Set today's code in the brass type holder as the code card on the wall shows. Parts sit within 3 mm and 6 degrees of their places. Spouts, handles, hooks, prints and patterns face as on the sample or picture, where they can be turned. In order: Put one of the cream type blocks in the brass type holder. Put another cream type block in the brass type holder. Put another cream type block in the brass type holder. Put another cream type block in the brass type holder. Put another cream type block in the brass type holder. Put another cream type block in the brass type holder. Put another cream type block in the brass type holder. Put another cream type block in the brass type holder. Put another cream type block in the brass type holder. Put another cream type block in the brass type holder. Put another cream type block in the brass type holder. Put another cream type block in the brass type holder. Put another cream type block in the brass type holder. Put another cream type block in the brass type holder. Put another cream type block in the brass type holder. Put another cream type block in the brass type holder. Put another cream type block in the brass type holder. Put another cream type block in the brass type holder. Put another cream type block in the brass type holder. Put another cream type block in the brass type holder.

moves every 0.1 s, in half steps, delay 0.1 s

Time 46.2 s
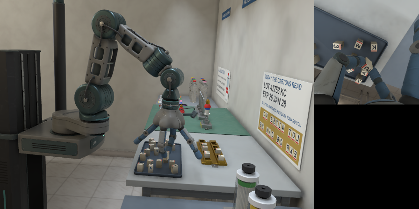C512 R512591491498600501463500407017t500483657i618500643m500519658r379500641e456485506

R586500584500418500500
R585502587500418500500
R584502585500418500500
R584502585500418500500
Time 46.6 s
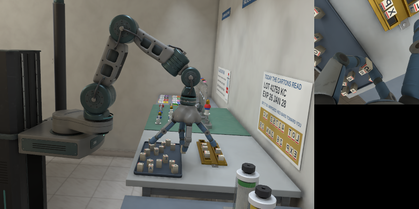C512 R530591508497600499520500402017t500483657i618500643m500519658r379500641e469488512

R586502584502418499500
R584502585502418499500
R584504585502418499500
R584506585499418498500
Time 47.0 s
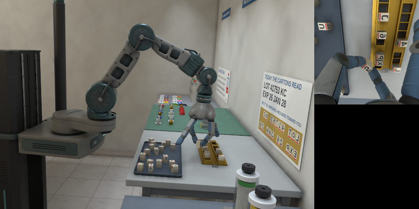C512 R547592526497600498572501431017t500483657i618500643m500519658r379500641e483493521

R584506585499418498500
R580506583502422499500
R563508562502440499500
R541510537501462497500
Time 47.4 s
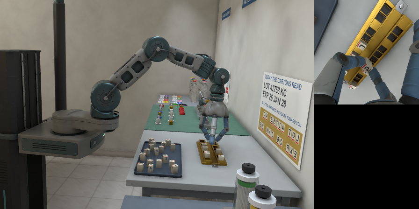C512 R564593543498600497598501481017t500483657i618500643m500519658r379500641e497503532

R520506517501482497500
R505502504499494498500
hold
R500498500
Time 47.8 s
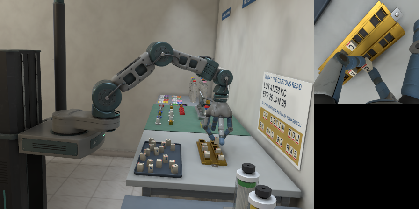C512 R568595547499600496600500494017t500483657i618500643m500519658r379500641e501508536

hold
hold
R499516498502498499500
R499530498502496499500e504512491
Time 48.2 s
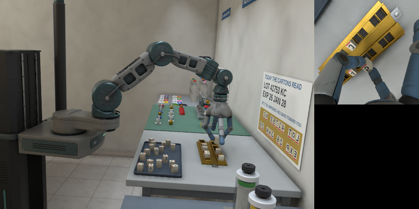C512 R568595547500600497600500494017t500483657i618500643m500519658r379500641e501508536

R499534498e505514493
R500526500
R499520503
R498516501
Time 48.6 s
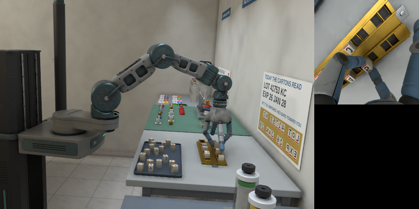C512 R568600546500600497600500495017t500483657i618500643m500519658r379500641e502510535

R500510500
hold
hold
hold
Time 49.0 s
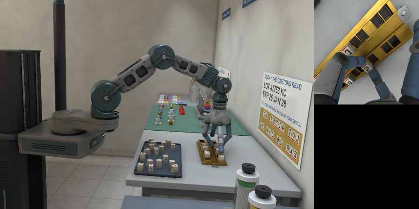C512 R568603547500600497600500495017t500483657i618500643m500519658r379500641e503511535

R500498500t500501500m500498499
Rt500501500m500499500
R500498500t500498500m500502500
R500496500t500496500m500505500
R500478500
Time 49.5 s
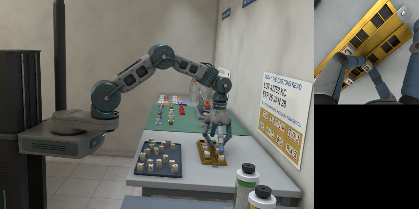C512 R568602547500600497600500495020t500482658i618500643m500520658r379500641e502510535

R496460500498496501500t500497500i501500499m500502500r499500499
R477460494500480500500t500498500i504500497r498500498
R449474488502460499500i505500496
R412488473503432501500i505500496r498500498
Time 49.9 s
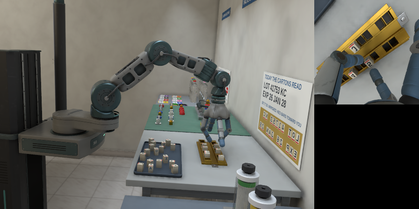C512 R566596547500600497600500501026t500478658i619500642m500523658r379500641e500507534

R384496467504408503500r498500498
R372500464504398503500
R369502463502396504500i501500499
R370502465502394504500
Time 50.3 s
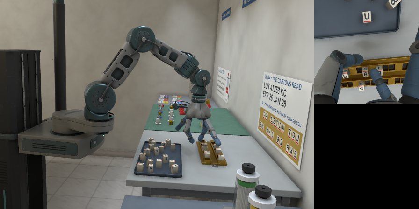C512 R541595539501600500576499565027t500477658i624500638m500523658r376500639e483495525

R370504465501394506500
R370506465501396506500
R375508467501400506500
R404510475500422504500
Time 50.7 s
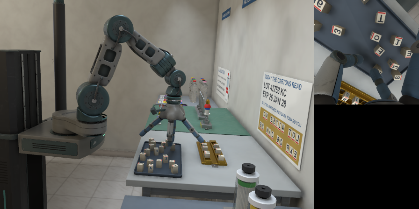C512 R517596533500600500519500598027t500477658i624500638m500523658r376500638e463487515

R438510484498450505500
R472508494497476504500
R492504497
hold
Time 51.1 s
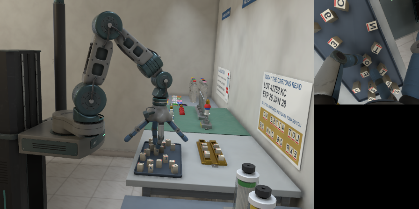C512 R502598529498600499477500597027t500477658i624500638m500523658r376500638e453485511

R502500499501502502500
hold
hold
R500512500
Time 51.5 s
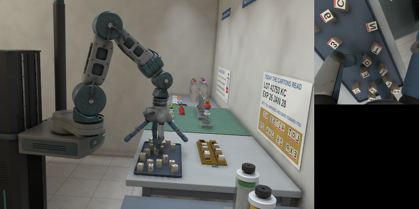C512 R503598529497600499478500597027t500477658i624500638m500523658r376500638e453485511

R500522500500498500500
R500526500
R500522500t500506500m500494500
R500514500
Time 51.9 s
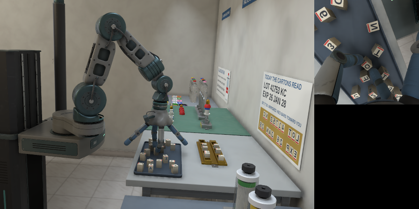C512 R502602529496600499477500597027t500477658i624500638m500523658r376500638e456486512

R500506500t500506500m500494500
R500502500t500504500
R500500500t500502498i498500502m500496498r501500501
R500490500t500502498i496500504r502500502
R500476500i495500504r503500502
